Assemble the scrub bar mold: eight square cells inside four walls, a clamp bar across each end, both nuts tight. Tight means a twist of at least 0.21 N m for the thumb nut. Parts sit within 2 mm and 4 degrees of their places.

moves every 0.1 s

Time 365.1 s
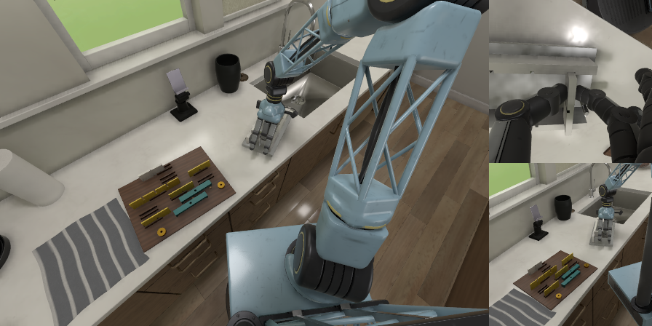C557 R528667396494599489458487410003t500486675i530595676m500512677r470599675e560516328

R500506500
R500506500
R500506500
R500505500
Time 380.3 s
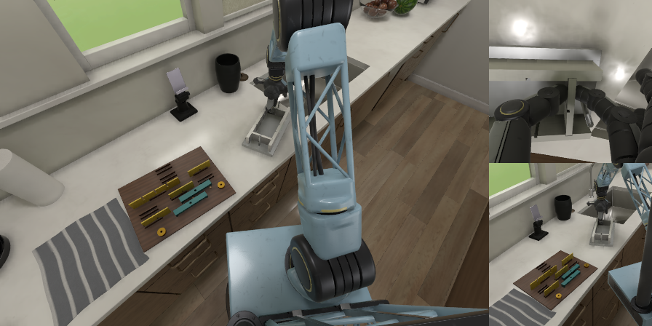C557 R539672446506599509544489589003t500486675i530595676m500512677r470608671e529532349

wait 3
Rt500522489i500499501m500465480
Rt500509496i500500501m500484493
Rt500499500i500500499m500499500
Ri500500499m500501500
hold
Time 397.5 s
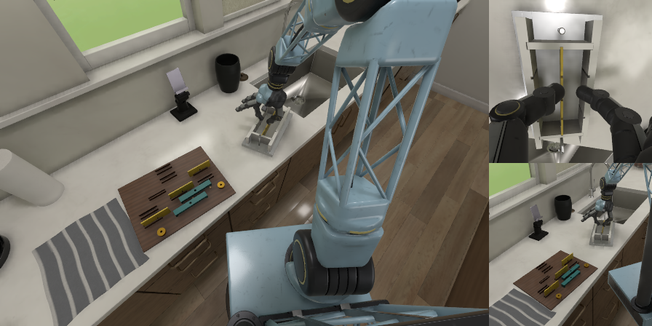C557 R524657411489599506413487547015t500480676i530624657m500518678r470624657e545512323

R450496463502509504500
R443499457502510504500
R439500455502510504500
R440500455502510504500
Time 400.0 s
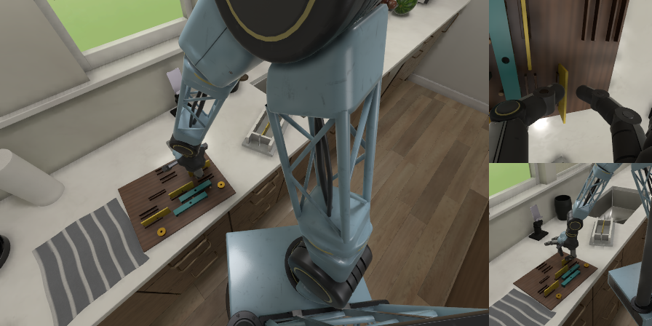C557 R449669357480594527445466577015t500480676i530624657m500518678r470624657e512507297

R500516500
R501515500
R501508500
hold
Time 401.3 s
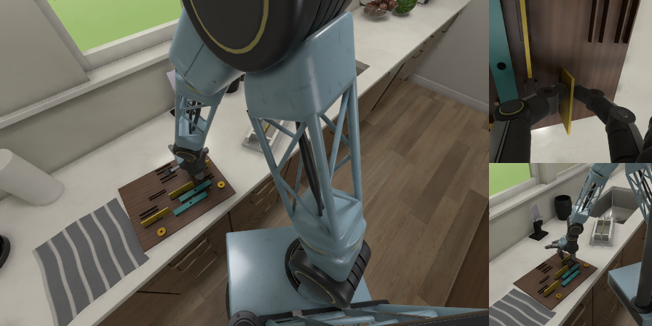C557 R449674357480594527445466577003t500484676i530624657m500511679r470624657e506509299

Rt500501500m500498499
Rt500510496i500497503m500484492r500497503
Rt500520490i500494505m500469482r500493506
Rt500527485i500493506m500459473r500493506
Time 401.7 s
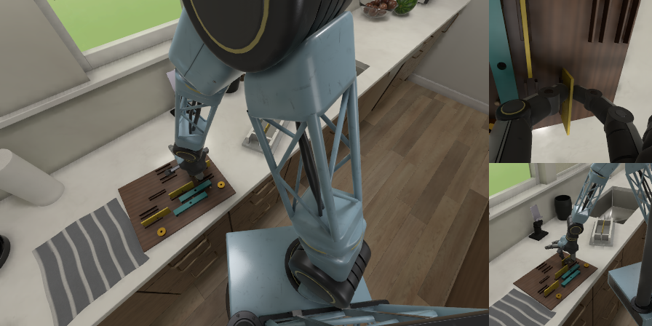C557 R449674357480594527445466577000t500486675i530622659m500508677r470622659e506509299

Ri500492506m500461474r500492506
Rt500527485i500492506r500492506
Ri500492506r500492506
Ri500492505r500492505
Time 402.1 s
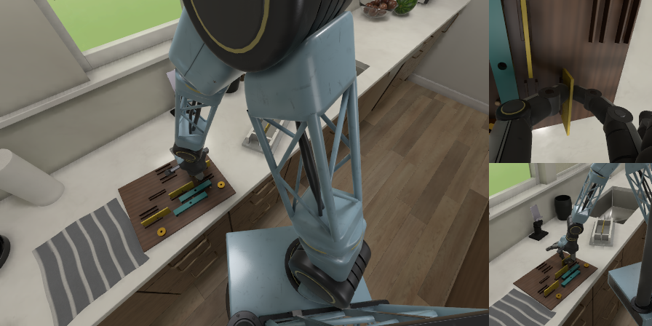C557 R449674357481594527445467577000t500487675i530613666m500507677r470613666e506509299

Ri500492505r500492505
R500499500i500492505r500492505
R500494501i500492505r500492505
R502485502500501500500i500492505r500492504
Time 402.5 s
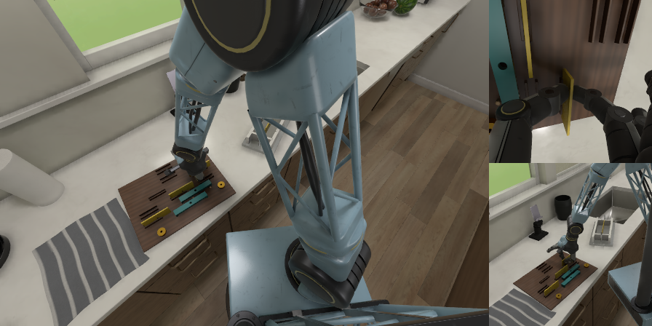C557 R449674357481594527445467577000t500487675i530604672m500507677r470603672e507509299

R508468508500504500500i500493504e529487489
R517454515500507500500e540483483
R530448525499512500500i500498501m500462475r500496502e545483481
R542452536498516499500e539487483
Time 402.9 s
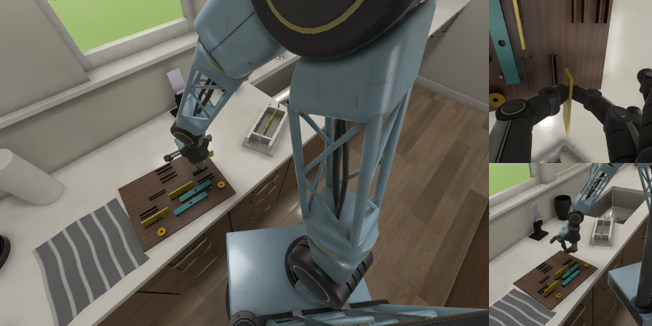C557 R456658363483594529453467582000t500487675i530597676m500507677r470597675e521503293

R549468544498519499500e526494491
R552484546498521499500e514499502
R553495548498522499500
R554498548498522499500
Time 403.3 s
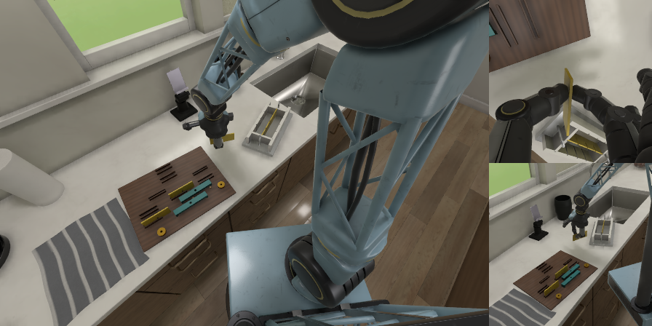C557 R477648380492595529477470593000t500487675i530597676m500507677r470594677e529501292

R554500548499521499500
R554501547499521499500
R553500547499521499500
R553500547498522499500
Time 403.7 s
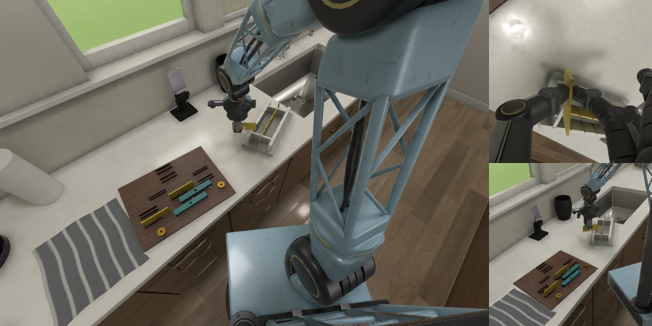C557 R499648399501596527506473596000t500487675i530597676m500507677r470594677e530504301

R553501548499521499500
R553505547499521499500
R547515542499519500500
R539524535499516500500
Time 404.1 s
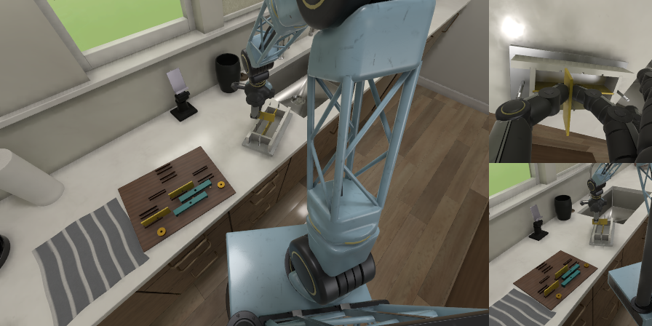C557 R520651417509597523533475591000t500487675i530597676m500507677r470594677e530509314

R526525523500510500500
R513518512501505499500
R505508503
hold
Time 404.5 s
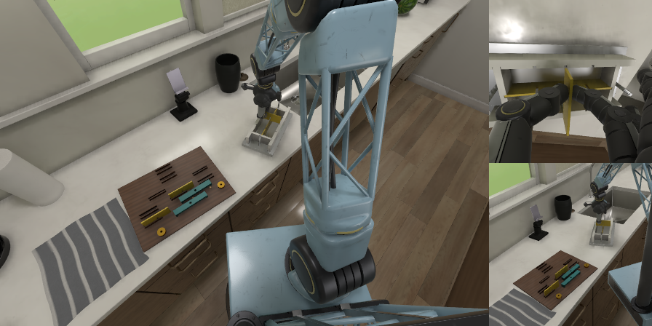C557 R528658423511597522542475587000t500487675i530597676m500507677r470594677e529513323

hold
hold
R499500500500500500500
R499501502498500501500
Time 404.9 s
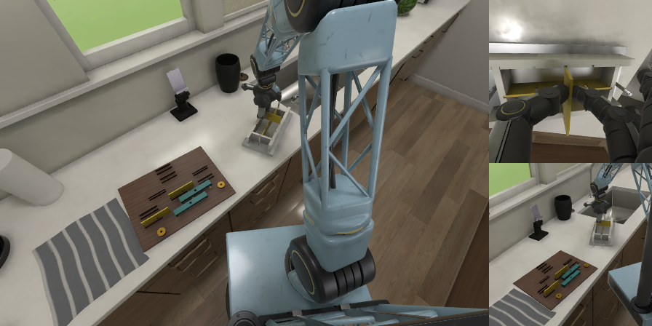C557 R528658423511597522542475587000t500487675i530597676m500507677r470594677e528513323

R500503504496500502500
R501505503
R500506501
R499505500
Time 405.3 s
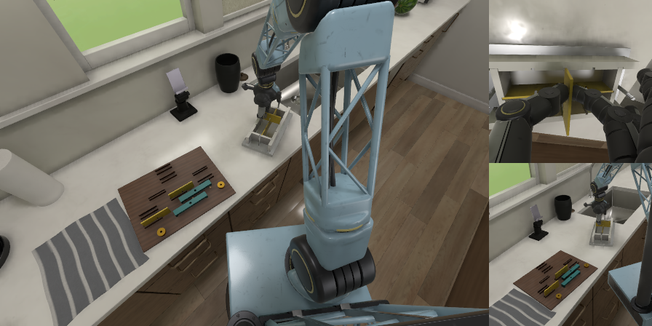C557 R527660424510598519542479588000t500487675i530597676m500507677r470594677e529515326

R500505500
R501506500
R500506500
R500506500i500499500m500462476
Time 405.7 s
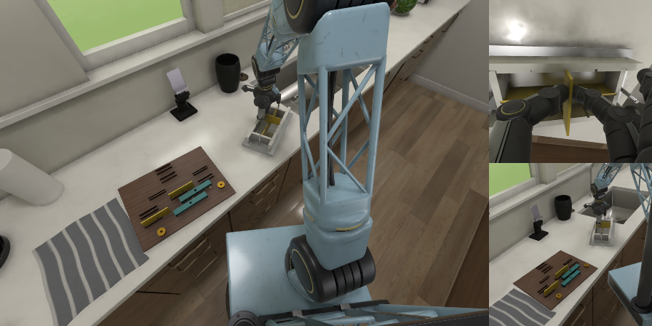C557 R527662424510598519542479588000t500487675i530597676m500507677r470594677e529516327

R500507500
R500506500
R500506500i500498500
R500506500
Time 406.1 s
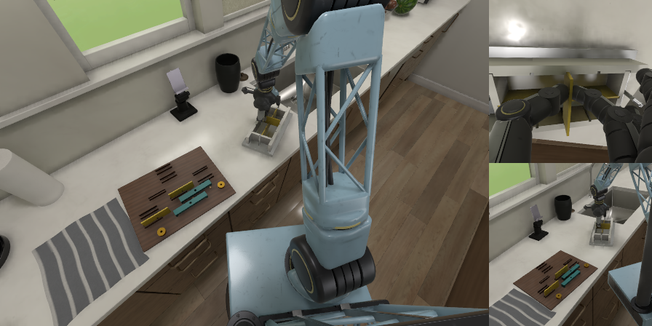C557 R527665424510598519542479588000t500487675i530596676m500507677r470594677e529517329

R500506500
R500506500
R500506500
R500506500
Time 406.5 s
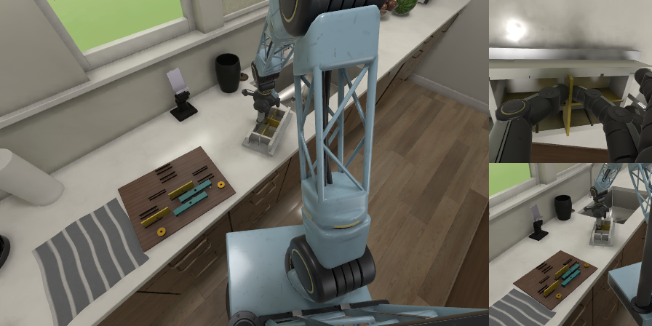C557 R527668424510598519542479588000t500487675i530594676m500507677r470594677e528518330

R500506500
R500506500
R500507500
R500506500
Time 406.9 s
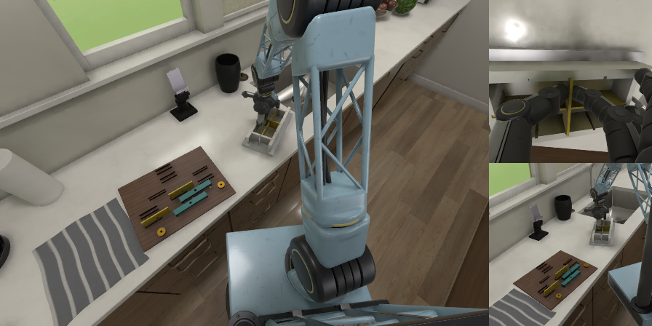C557 R527670424510598519542479588000t500487675i530594676m500507677r470594677e528519332

R500506500
R500506500
hold
R500500500
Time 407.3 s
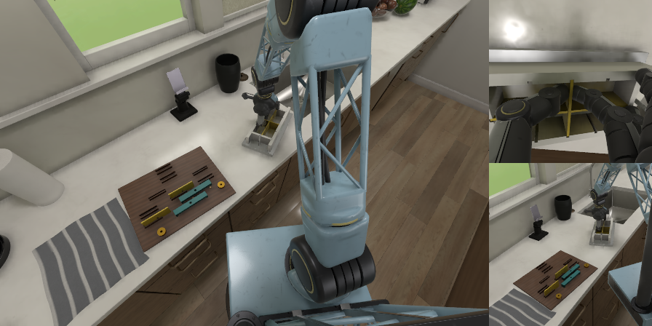C557 R527672424510598519542478588000t500487675i530594676m500507677r470595676e527519333

hold
hold
hold
hold
hold
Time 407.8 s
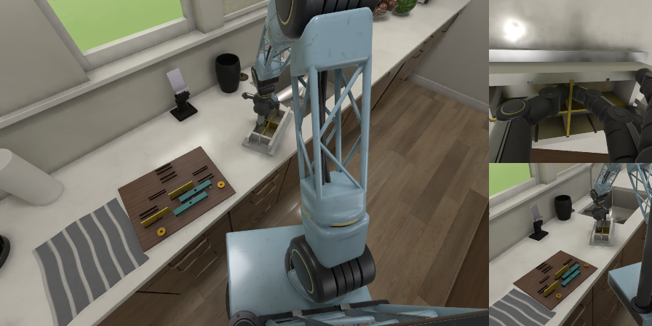C557 R528671424510598519542479588000t500487675i530594676m500507677r470595676e527519332

Rt500487500m500511502
Rt500487498m500510501
Rt500489497
Rt500490499m500510502
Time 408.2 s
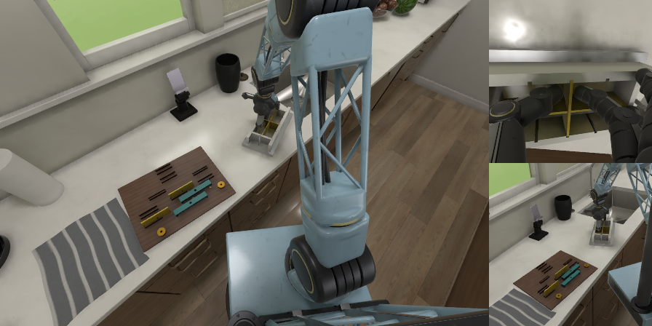C557 R528671424510598519542479588016t500477673i530594676m500516678r470595676e527519332

Rt500499501m500502501
Rt500503502m500499501
R500500500m500497500
Rt500504501m500497500
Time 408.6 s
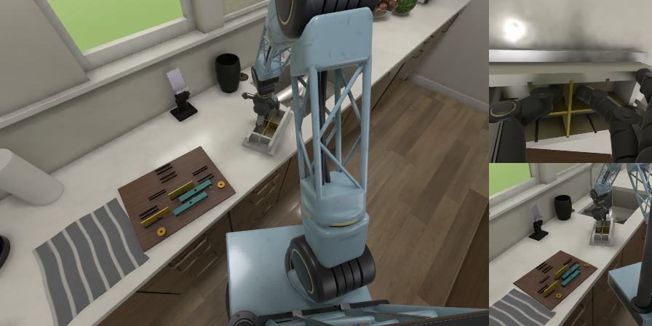C557 R528671424510598519542479588016t500478674i530594676m500517679r470595676e527519332

hold
hold
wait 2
R500496500
R500490500
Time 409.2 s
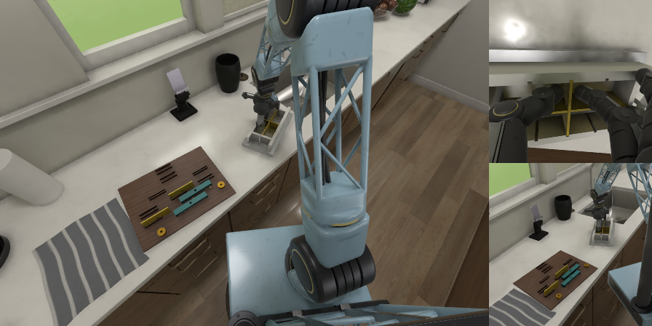C557 R527670424510598519542479588013t500479675i530594676m500515679r470595677e528519332

R500482500
R500477499t500499501m500501500
R500479500m500501499
R500485500499500500500t500499501
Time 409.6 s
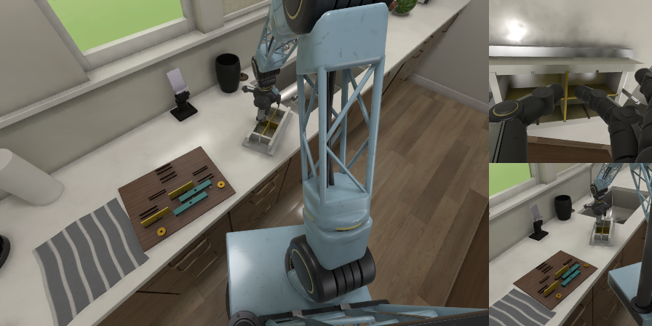C557 R527662424510598519542479588014t500478675i530594676m500516678r470595677e529516327

Rt500499501
R500498500
hold
hold
hold
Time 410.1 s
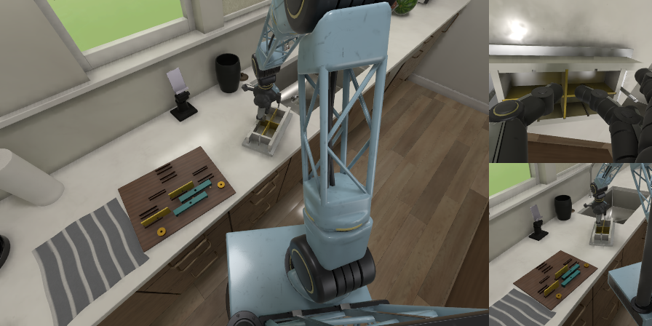C557 R527661424510598518542479588015t500477676i530594676m500516678r470595677e529515327

R500493501
R500485500
R500480500
R501482499
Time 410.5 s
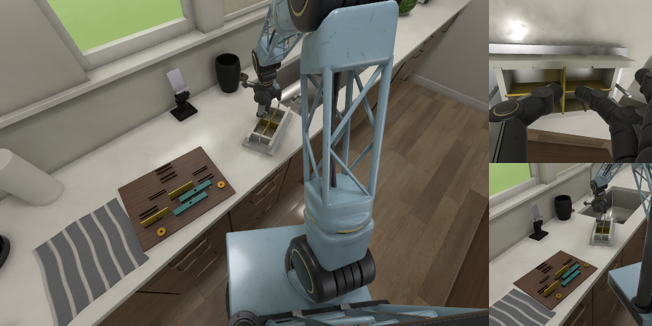C557 R527656424510598518542479588015t500477676i530594676m500516678r470595677e530514324

R500490500
R500496500
hold
hold
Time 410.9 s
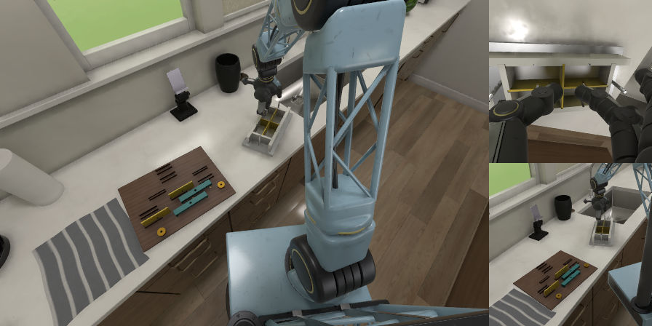C557 R527654424510598518542479588016t500477676i530594676m500516678r470595677e531513323

hold
Ri500514493m500502500r500515492
Ri500517491r500522487
Rt500497500i500521488m500505500r500522486
Rt500494500i500515490m500508500r500515489
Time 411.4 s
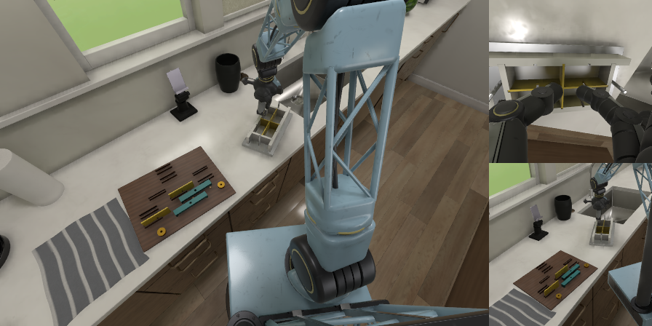C557 R527654424510598518542479588019t500476676i530613666m500519678r470615665e531513323

Rt500490500i500512491m500511500r500510492
Rt500489500i500509493m500512500r500507494
Rt500488499m500512500
Rt500488499i500504497m500512500
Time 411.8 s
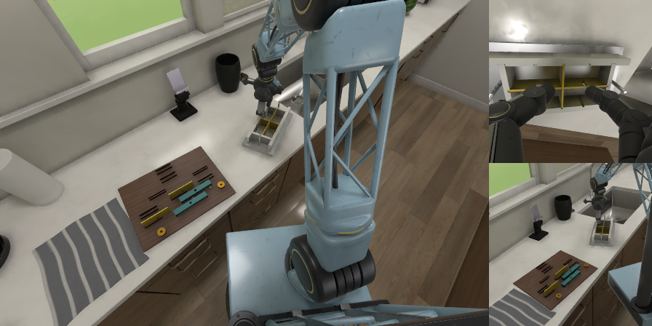C557 R527654424510598518542479588045t500465676i530624658m500533678r470623658e531513323

Rt500487500m500512500
Rt500487500m500512500r500501499
R499500498500501500500t500506500m500494500
R496500495500503500500t500512500m500488500
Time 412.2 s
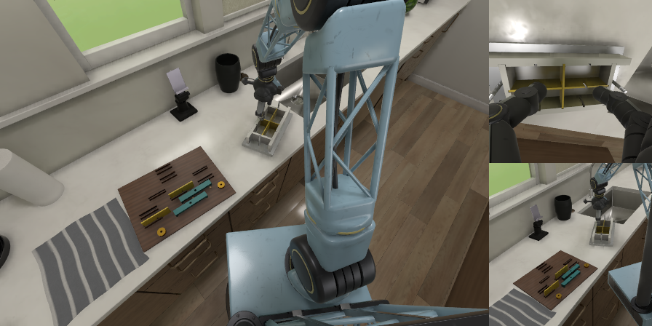C557 R527654424510598518543479588059t500457676i530625657m500539678r470624657e530513322

R487500487500509500500t500512500m500488500
R476500476501517500500t500510500m500491500
R468500467501523500500t500509500m500491500
R464500463500525499500t500511500m500489500
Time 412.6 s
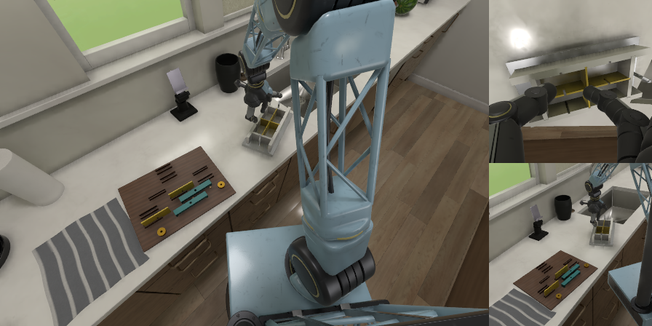C557 R517654414514598516564479574033t500470676i530625657m500526678r470625657e524511317

R464500463500525499500t500506500m500497500
R463500462500526499500t500510497i500498502m500486495r500497503
R461500460500528499500t500501500i500499500m500498500r500500501
R459500457499530499500t500504500m500497500
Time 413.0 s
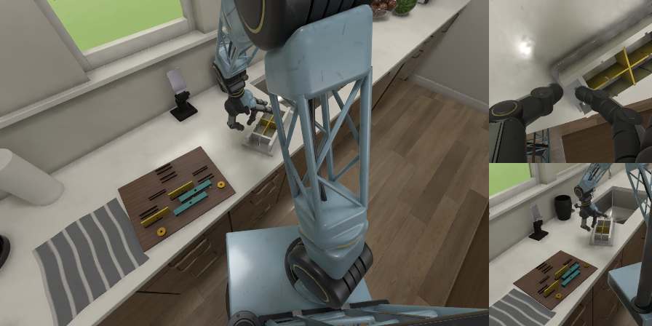C557 R502654398520597511586477545017t500477675i530622659m500517676r470624657e513510308

R455501454499532499500t500505499i500500499m500494499r500499501
R452500451499534500500t500499501i500504497m500502501r500500499
R450500448500536499500t500501501m500501501r500502498
R449501447499537499500t500506499i500504496m500493498r500502498
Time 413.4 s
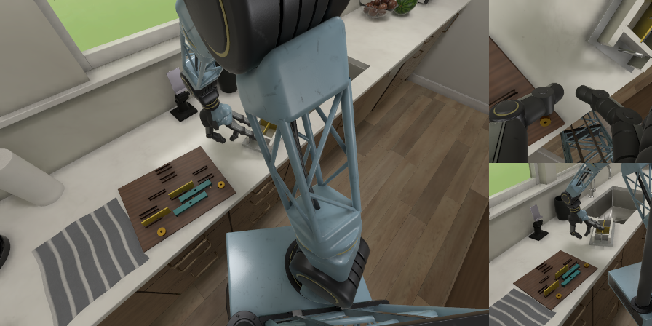C557 R482654378524597501597476499016t500478676i530622660m500518678r470621660e504510300

R448501446499537499500t500500501i500503497m500501501r500503497
R448501446499537500500t500501500i500504496r500505496
R448501446498538500500t500498501i500505496
R449503446498538500500t500499500
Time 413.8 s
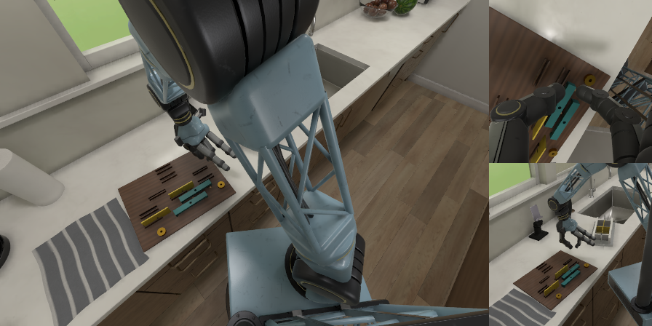C557 R461654356521597488583475450014t500480676i530622659m500518678r470624657e495511292

R458507457498530500500i500504496r500501499
R472512470498520500500
R482515481498514501500i500501499e482508495
R484517485499512501500e475511486
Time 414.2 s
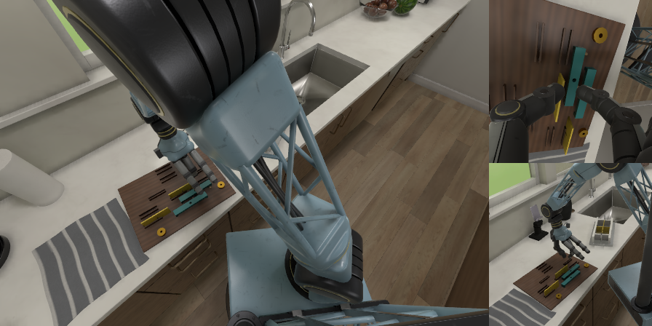C557 R450659344517597481565474428015t500480676i530625656m500518678r470625657e488514287

R484517484499511500500e469514478
R487516486500509500500e472515480
R491515491500507501500e478512486
R496510495
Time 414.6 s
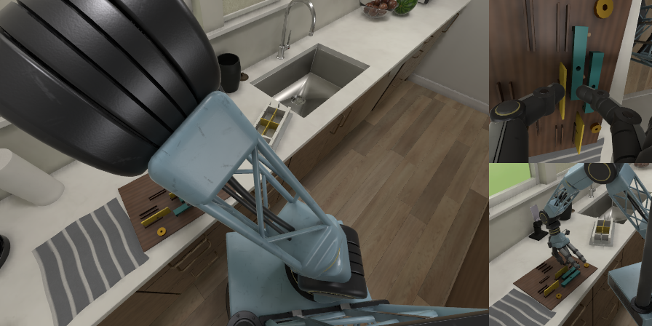C557 R445665340515597479556475421015t500480676i530625656m500518678r470625657e477519280

R498504498
R500500500500500500500
hold
hold
R501503501499500499500e494505500
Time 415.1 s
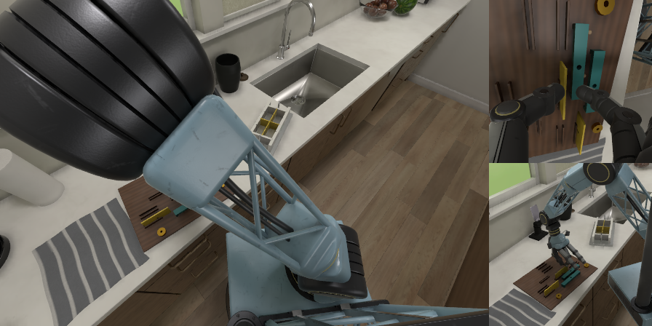C557 R444666339515597479556475421015t500480676i530625656m500518678r470625657e476520280

R501507502498500499500e487509499
R500513502e482513497
R500516501e480514494
R501516500e482514493
